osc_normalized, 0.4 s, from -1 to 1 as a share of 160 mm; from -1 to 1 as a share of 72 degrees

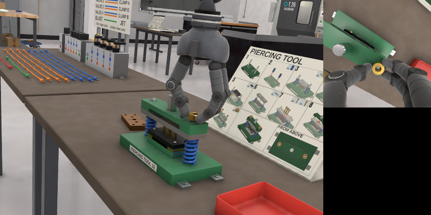R 813 -346 151, 0 0 -100, 61 -79 0, 21, tips 0 -23 177, 15 21 178, -15 21 178. Base. Camera 427 -1002 360, 41 87 -27, 91 -40 10

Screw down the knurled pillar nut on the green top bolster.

[0.003, 0.002, 0.000, 0.001, 0.002, -0.071, 0.94, 0.000, 0.019, -0.009, 0.000, -0.015, -0.009, 0.000, -0.022, -0.011, 0.000, 0.000, 0.000]
